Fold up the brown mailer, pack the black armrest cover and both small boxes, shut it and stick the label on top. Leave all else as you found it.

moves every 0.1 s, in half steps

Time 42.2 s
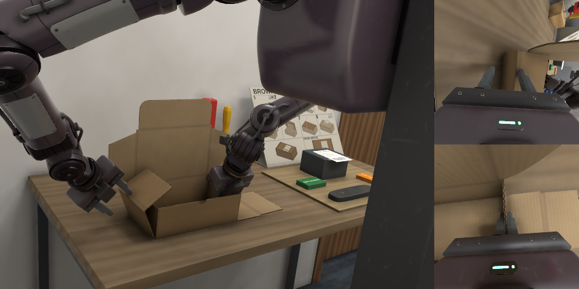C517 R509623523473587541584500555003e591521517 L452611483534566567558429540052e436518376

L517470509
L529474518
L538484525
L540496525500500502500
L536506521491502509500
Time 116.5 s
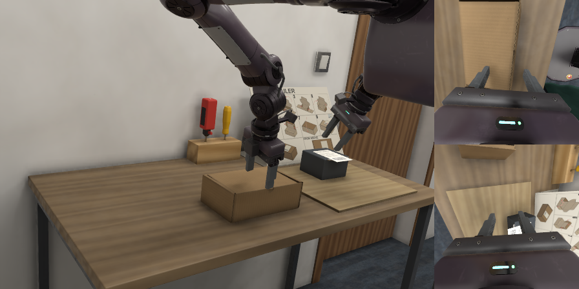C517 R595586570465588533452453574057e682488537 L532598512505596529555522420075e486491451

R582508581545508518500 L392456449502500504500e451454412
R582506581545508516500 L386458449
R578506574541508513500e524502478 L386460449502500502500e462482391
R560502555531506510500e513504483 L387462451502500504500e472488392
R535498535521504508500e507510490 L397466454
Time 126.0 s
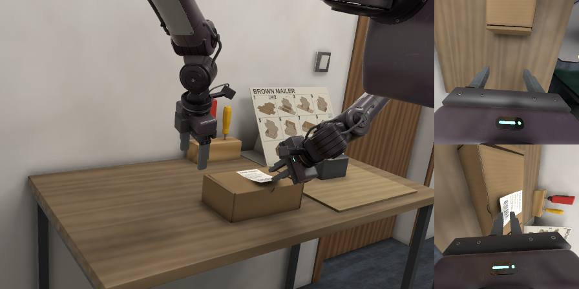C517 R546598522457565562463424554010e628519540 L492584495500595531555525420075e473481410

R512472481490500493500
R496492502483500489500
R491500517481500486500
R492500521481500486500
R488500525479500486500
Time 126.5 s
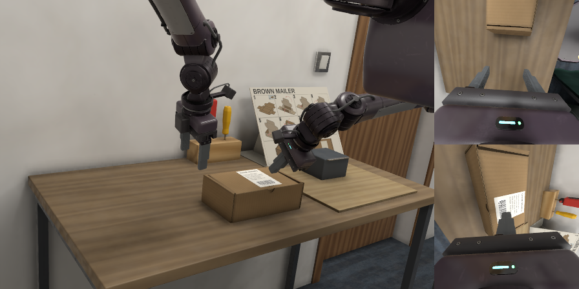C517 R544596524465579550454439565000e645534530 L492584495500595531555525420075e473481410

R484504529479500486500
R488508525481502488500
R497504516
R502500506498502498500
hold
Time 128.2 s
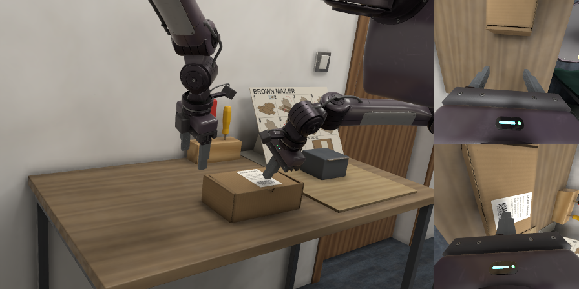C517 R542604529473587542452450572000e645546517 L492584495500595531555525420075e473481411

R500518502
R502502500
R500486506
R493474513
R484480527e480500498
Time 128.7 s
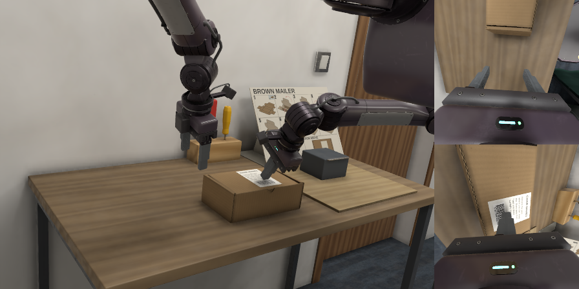C517 R540603530473587542452450572000e644546516 L492584495500595531555525420075e473481411

R477496536
R482512531
R493524515
R500516504
R502502500
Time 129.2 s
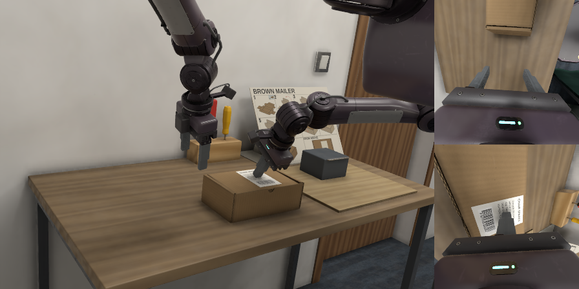C517 R536606537473587542452450572000e639545518 L492584495500595531555525420075e473481411

R500490506
R495476514 L502498500
R484480527
R479496535
R484512527
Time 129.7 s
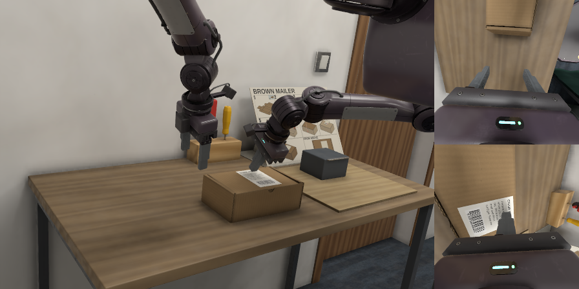C517 R532603542473587542452450572000e636545518 L492584495500595531555525420075e473481411

R493522512
R502516504
hold
R506506500
hold
hold
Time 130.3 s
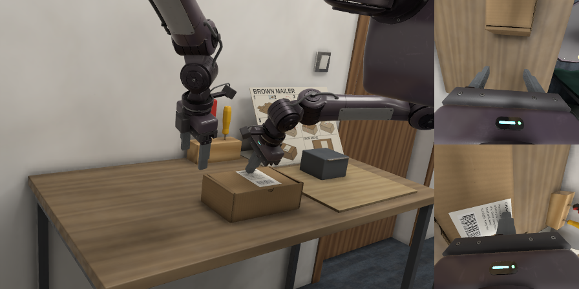C517 R531605544472586542452450572000e634544519 L492584495500595531555526420075e473481411

R511486493500500500540
R518462479
R531434458
R545418435
R552414422
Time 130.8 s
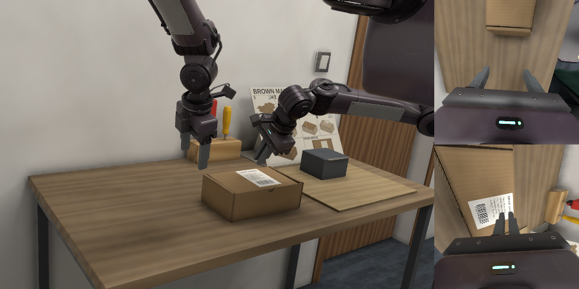C517 R537593535472586542452450572015e641548513 L492584495500595531555525420075e473481411

R554420422
R543438439
R529460460
R516480479
hold
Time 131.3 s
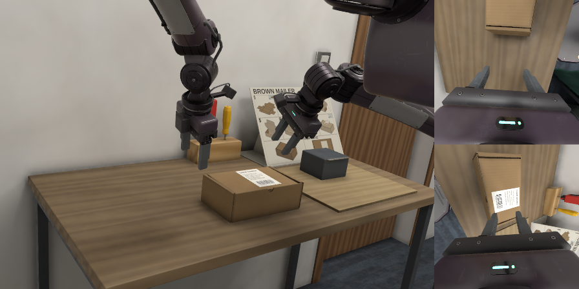C517 R546579521472586542452450572040e646554501 L492584495500595531555525420075e473481411

hold
hold
hold
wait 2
R504500498
hold
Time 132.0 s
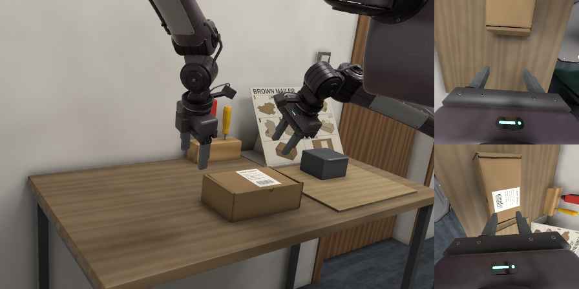C517 R547579521473586542452450572040e646554501 L492584495500595531555525420075e473481411

hold
hold
hold
hold
hold
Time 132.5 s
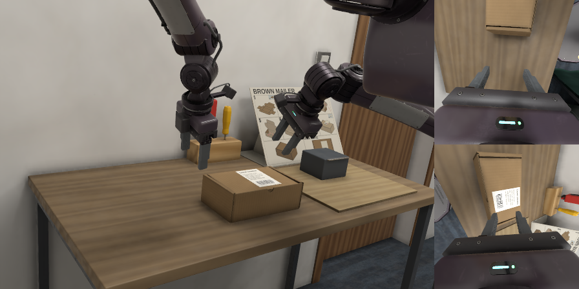C517 R547579521473586542452450572040e646554501 L492584495500595531555525420075e473481411

hold
hold
hold
hold
hold
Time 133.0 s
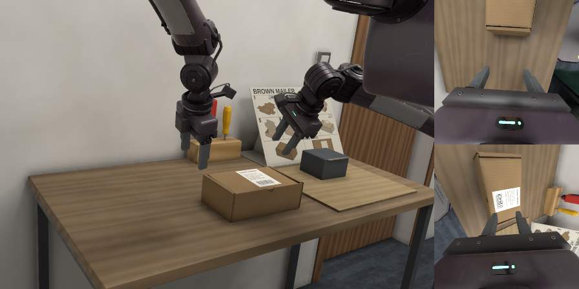C517 R547579521473586542452450572040e646554501 L492584495500595531555525420075e473481411

done
